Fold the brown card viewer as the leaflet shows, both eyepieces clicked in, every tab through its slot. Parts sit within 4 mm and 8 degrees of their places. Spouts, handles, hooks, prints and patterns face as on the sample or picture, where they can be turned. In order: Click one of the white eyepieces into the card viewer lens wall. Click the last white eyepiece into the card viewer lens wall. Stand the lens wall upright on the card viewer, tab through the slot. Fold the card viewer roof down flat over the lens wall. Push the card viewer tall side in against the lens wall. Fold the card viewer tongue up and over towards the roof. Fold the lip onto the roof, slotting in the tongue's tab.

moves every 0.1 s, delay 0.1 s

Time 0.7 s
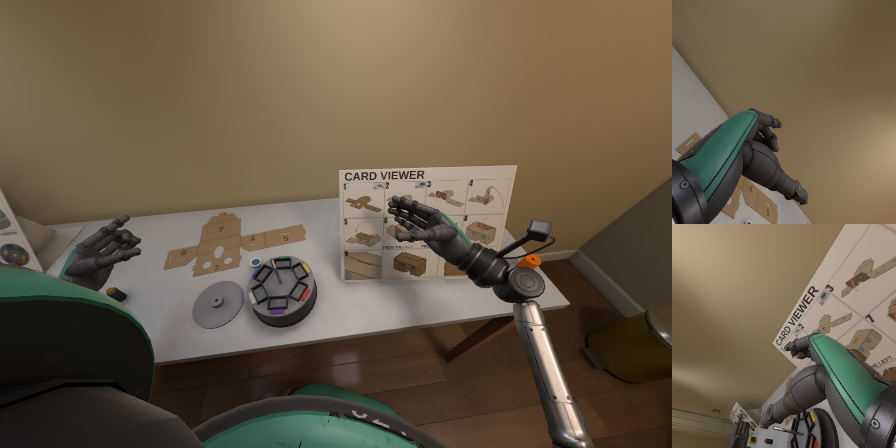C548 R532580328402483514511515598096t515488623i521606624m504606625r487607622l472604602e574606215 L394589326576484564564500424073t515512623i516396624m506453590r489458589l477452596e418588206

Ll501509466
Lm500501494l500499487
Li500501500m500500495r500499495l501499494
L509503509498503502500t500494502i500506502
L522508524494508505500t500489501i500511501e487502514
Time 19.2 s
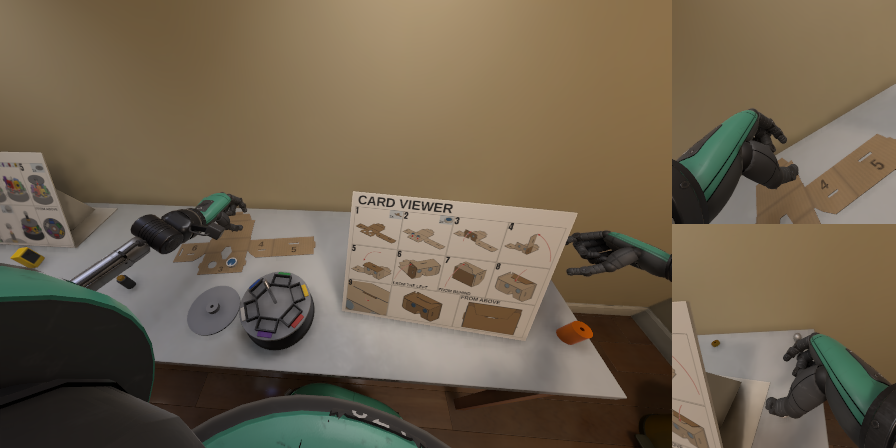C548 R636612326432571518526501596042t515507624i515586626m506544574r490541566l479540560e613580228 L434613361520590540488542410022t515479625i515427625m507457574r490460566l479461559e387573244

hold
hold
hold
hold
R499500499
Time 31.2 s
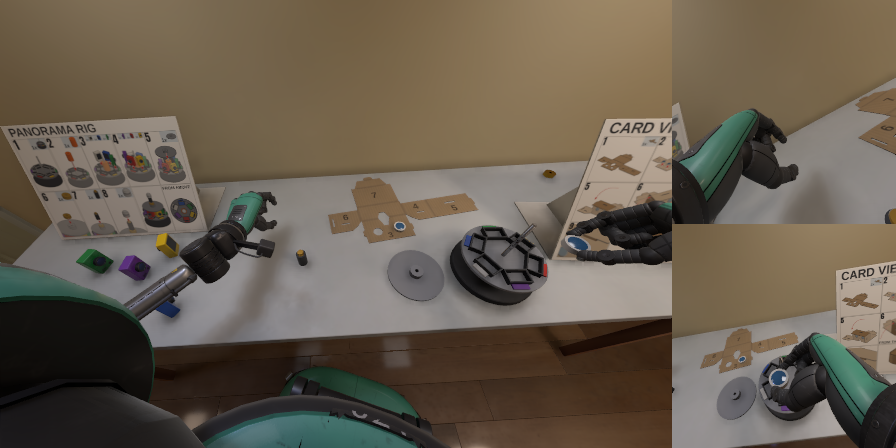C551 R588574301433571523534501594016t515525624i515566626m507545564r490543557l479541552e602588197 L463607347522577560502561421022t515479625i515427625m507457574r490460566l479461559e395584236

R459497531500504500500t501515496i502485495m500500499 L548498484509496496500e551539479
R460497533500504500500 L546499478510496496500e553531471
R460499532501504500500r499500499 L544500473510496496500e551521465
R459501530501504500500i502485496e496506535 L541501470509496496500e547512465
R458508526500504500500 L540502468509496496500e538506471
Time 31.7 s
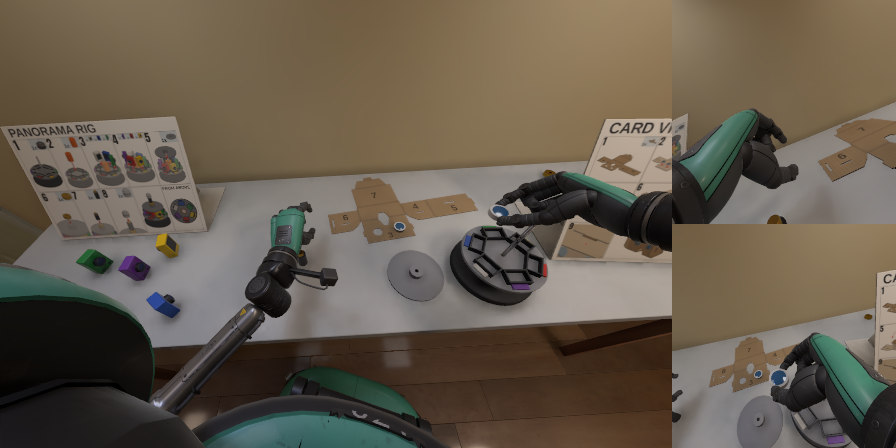C551 R567574318435571527540501592016t515525624i515566625m507545563r490543556l478542551e604588212 L487606336522564574513573433022t515479625i515427625m507457574r490460566l479461559e422598221

R458516522500504500500 L539502468510496496500e522503486
R461525518500504500500 L528501477508497497500e509502498
R464531516500504500500 L512500490
R467536517500504500500
R470537520501504500500
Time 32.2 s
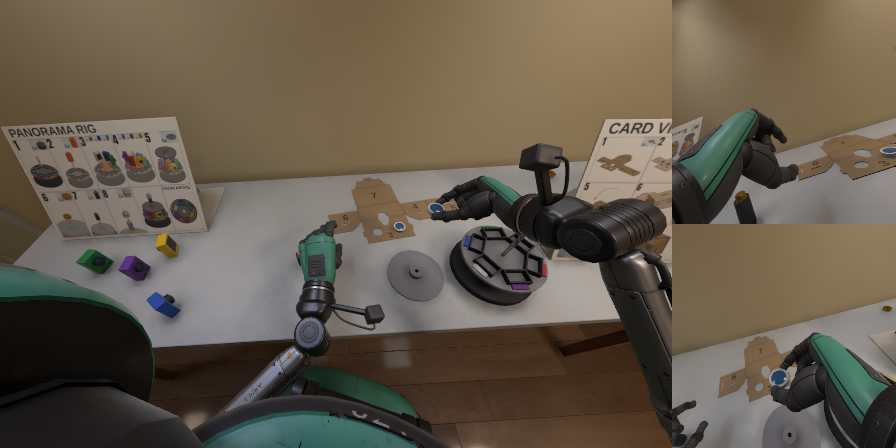C551 R549585327437571531545501589015t515525624i515566626m507545563r489543556l478542551e597594220 L499606327521555581519579441022t515479625i515427625m507457574r490460566l479461559e428599217

R473538522500504500500
R475539522500504500500 L499499500
R477541520500504500500
R478544517500504500500
R480545515500504500500
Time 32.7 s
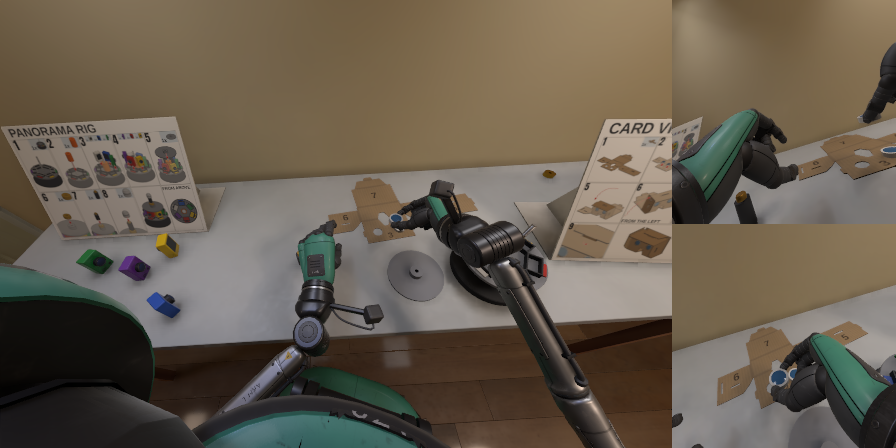C551 R535605338438571535551501586015t515525624i515566626m507545563r489543556l478542551e583601224 L498606327521555581519579441022t515479625i515427625m507457574r490460566l479461559e428599217

R481546514500504500500 L500500500
R487534510
R494515504
Rt501514497
Rt501509498i502490497
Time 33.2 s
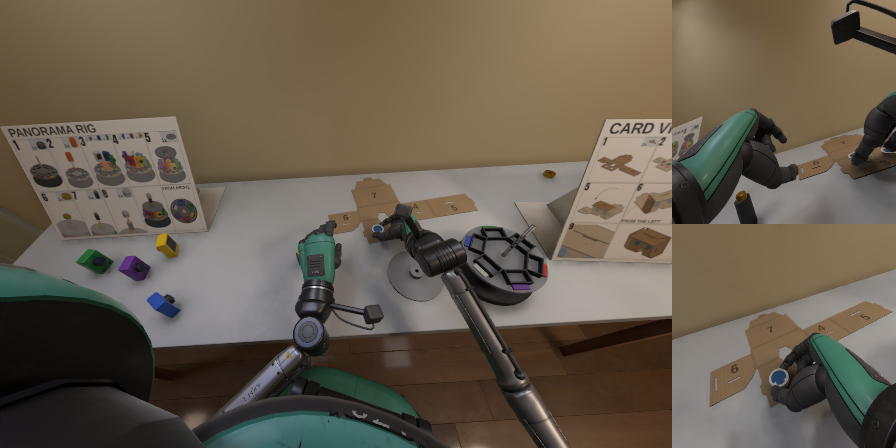C551 R528621343440570538554501584015t515525624i515566626m507545563r489543556l478542551e573604225 L498606327521555581519579441022t515479625i515427625m507457574r490460566l479461559e428599217

Rt500506499i501493499
Rm500500501r500500501l500499501
R501500500
R501500501i501492498m500500502l501499501
hold
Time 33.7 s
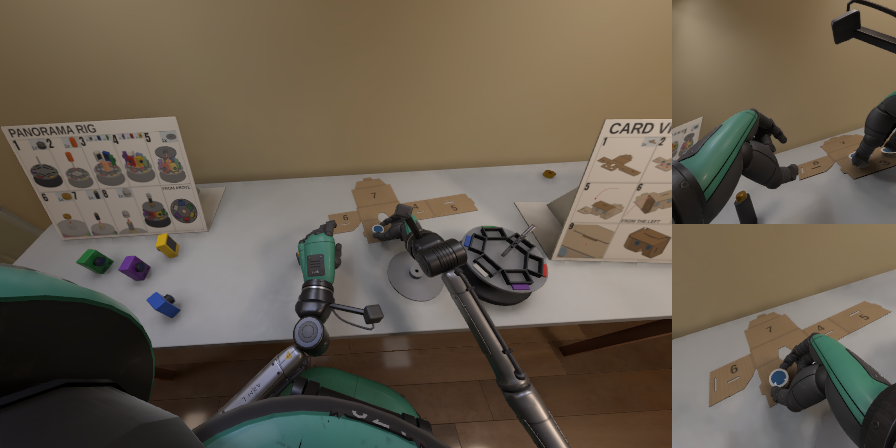C551 R528621343440570538554501584016t514524624i515566626m507545564r490543557l478541552e572604225 L498606327521555581519579441022t515479625i515427625m507457574r490460566l479461559e428599217

R501500500
hold
hold
R501502502
R502506505
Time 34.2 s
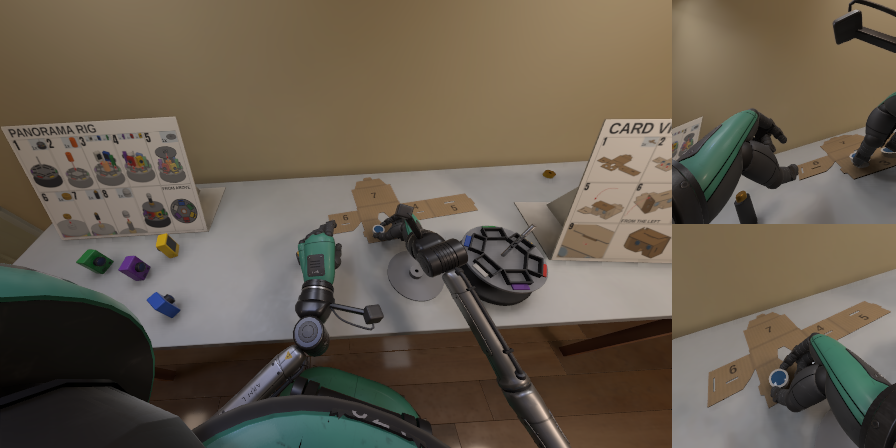C551 R529621343440570538554501584017t514524624i515566626m507545565r490543557l478541552e573604225 L498606327521555581519579441022t515479625i515427625m507457574r490460566l479461559e428599218

R501506505
R500506504
R500505502
R500504502
hold
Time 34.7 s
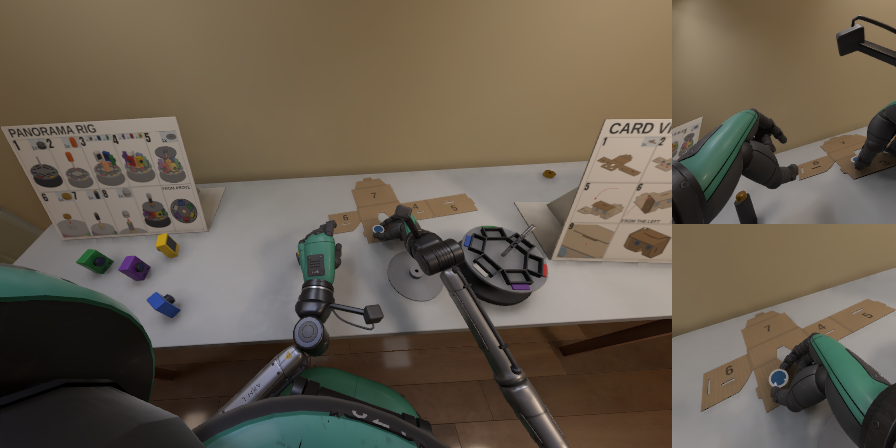C551 R529624345440570538554501584017t514523624i515565626m507545565r490543557l478541552e572604226 L498606327521555581519579441022t515479625i515427625m507457574r490460566l479461559e428599218

Rt501510498i501492498
Rt501512498i501491498m500500499
Rt501513497i501490497r500500499l500501499
Rt501515497i502488497m500500499
Rm500500499 Lt500503501i501495501m499500505
Lt500513501i502486502m499495523
Rt501514497 Lt500524500i505477500m498472543
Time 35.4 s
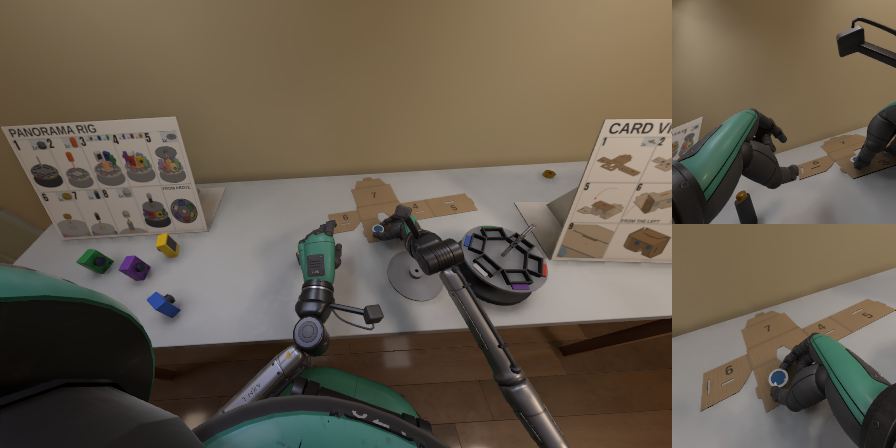C551 R529624346440570538554501584016t515524624i516565626m507545563r490543556l478542551e572604226 L498606327521555581519579441026t515481625i516423626m506457578r490460566l479461559e428599218

Lt500527498i506475498m498448542
Lt500520497i506484498m500451524
R500502500 Li504492498m503465506
Lm502484500
hold
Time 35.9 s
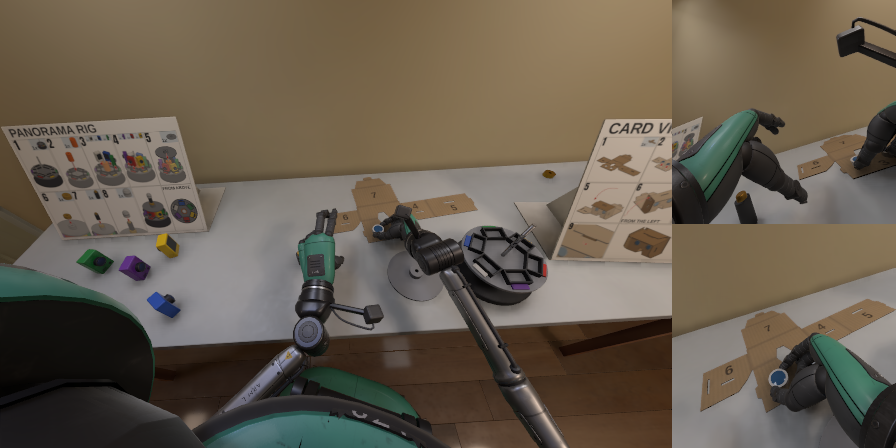C551 R529624346440570538554501584016t515524625i516565626m507545563r490543556l478542551e572604226 L498606327521555581519579441096t515512623i523395625m506396625r490460566l479461559e428599218

Rt501510498i501491498 Lt500498501i500505501m501504500
R500501500t500503499i500497499 Lt500492501i500511501m500511500
R501499500500500499500t500499500i500501500 Lt500489501i500514500m500513500
R500495500499500497500t500499500 Lt500487501i500511500m500513500
R500489501498500493500t500499500i500502500 Li500511500m500512500
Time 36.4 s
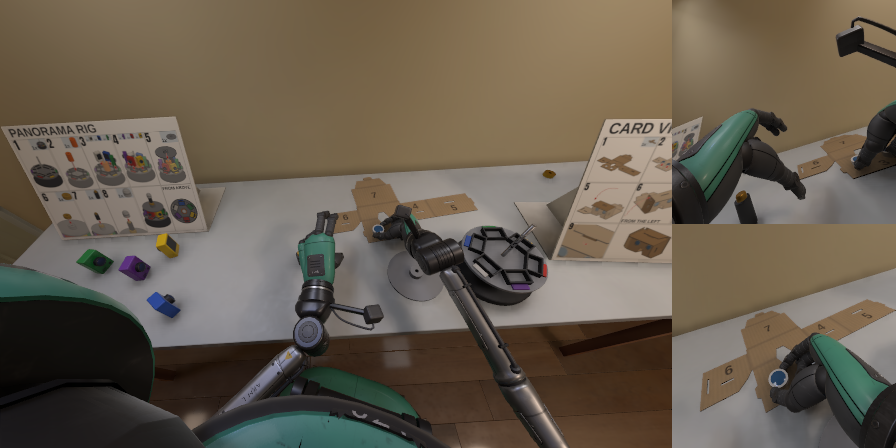C551 R529623345441572538554501584019t515522625i515567626m507545563r490543556l478542551e572604226 L498606327521555581519579441076t515501626i523410625m506409625r490460566l479461559e428599217

R499485502497500489500t500498500i500502500 Li500513500m500512500
R500483504496500485500t500495500i500506500m500500502r500499501l500499501e501495521 Lt500497498i500512500m500512500
R501486510496500483500t500497500m500499506r500499504e509490530 Lt500492499i500512500m500512500
R504491514496501482500t500501500m500498507r500499504l501498503e509487533 Lt500490500i500511500m500512500
R504499512496501484500t500502500m499499507l501498506e503489526 Lt500488500i500505500m500505500
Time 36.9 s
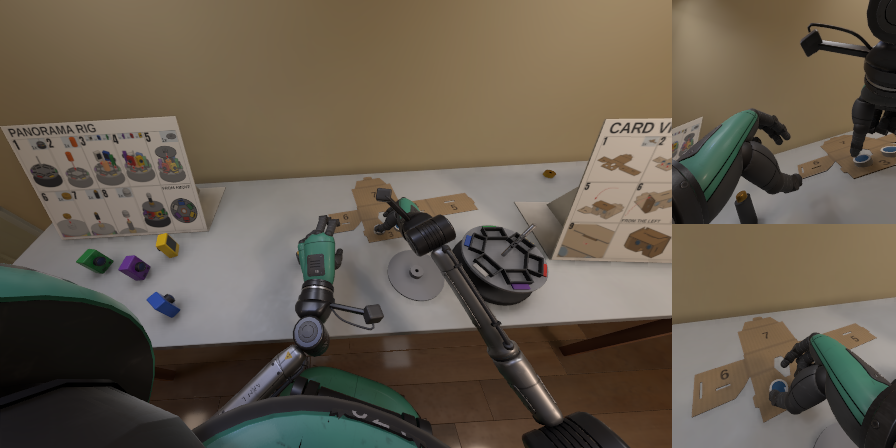C551 R530617348460585533554493584025t515519625i515573626m507544567r490541559l478541552e573601235 L498605327521555581519579441049t515491624i524427625m506427625r490460566l479461559e428599218

R501505507497500488500m499500505r500498504e502491518 Lt500488500i500503500m500504500
R500511502498500492500e502495509 Lt500489500
R500513500499500496500r500499503l500500502 Lt500499500i500503500m500502500
R500515500r500500502 Lt501495499i500505499m500504499r500500498l500499499
R500517500 Lt500496500i501500500m500500501r499500500l500499500
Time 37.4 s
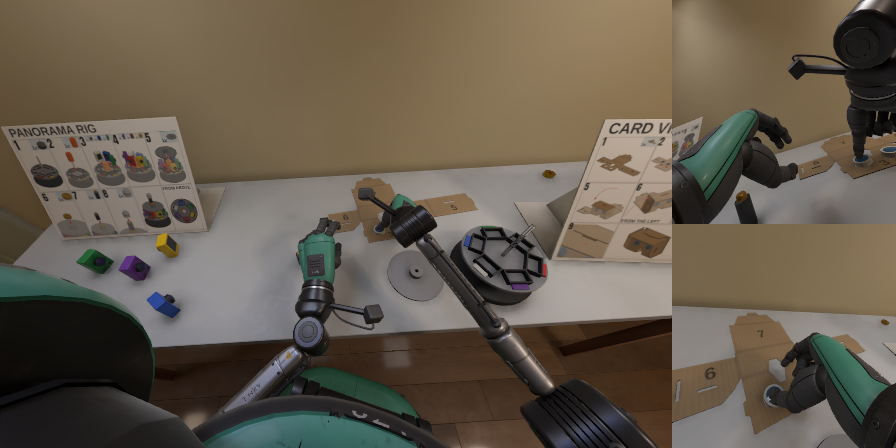C551 R532620351474592530553487584023t515521624i516574626m506543573r490540564l478539559e575598243 L498606327521555581519579441030t515478624i524433625m506433625r490460566l479461559e428599218

R500518500i499499499m500501501r500501502 Lt500494500i500501500m500501500r500500499
Lt500500501i500498500m500498500r500500501
Rt497498501 Lt500500501
Lt500501500
Rt496497501
Lt500500499
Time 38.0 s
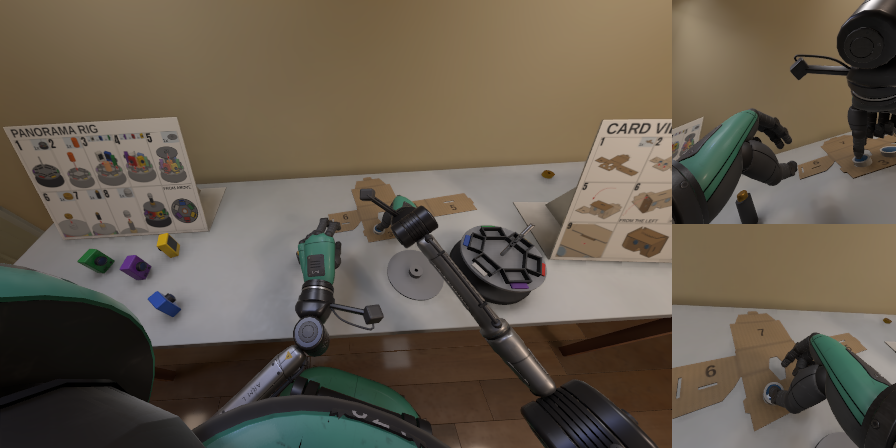C551 R532621351473591530552488584021t517523624i515573625m506544574r490541566l478539559e575598244 L498605327521555581519579441026t515474625i524433625m506432625r490460566l478460559e428599219

Rt495496501 L500501504
L500501505
hold
Rt495496502
Rt494495502
hold
R499518501
